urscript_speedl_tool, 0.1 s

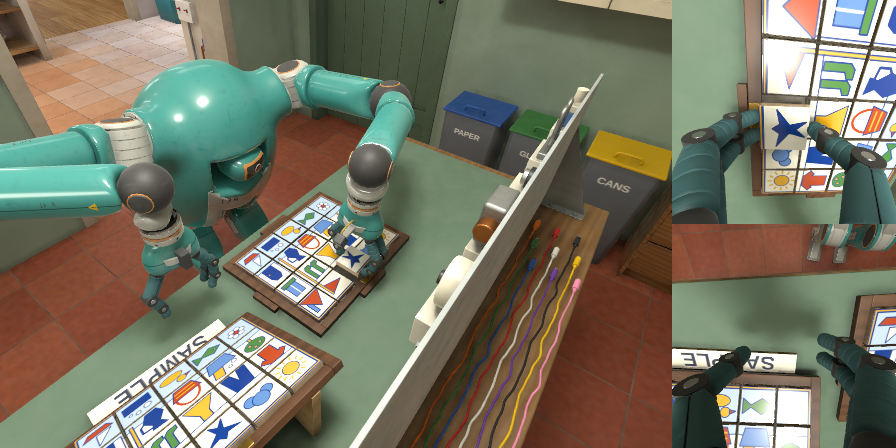R -254 570 431, 0 100 0, 61 0 79, 73, tips 0 -46 146, 12 44 147, -12 45 147. L 49 596 544, -6 100 5, -81 -8 59, 51, tips 0 34 145, 12 -34 147, -12 -34 147. Base. Camera 657, 1 68 73, 100 -2 0

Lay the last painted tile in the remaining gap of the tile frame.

speedl(in_tool([0.000, 0.000, 0.000, 0.00, 0.00, 0.00]), a=5) # right
rq_move(106) # right
set_thumb([0.000, 0.000, 0.000]) # right
set_index([0.000, 0.000, 0.000]) # right
set_middle([0.000, 0.000, 0.000]) # right
speedl(in_tool([0.010, -0.003, 0.006, 0.00, 0.02, 0.09]), a=5) # left
rq_move(182) # left
set_thumb([0.000, 0.000, 0.000]) # left
set_index([0.000, 0.000, 0.000]) # left
set_middle([0.000, 0.000, 0.000]) # left
set_base([0.000, 0.000, 0.00])
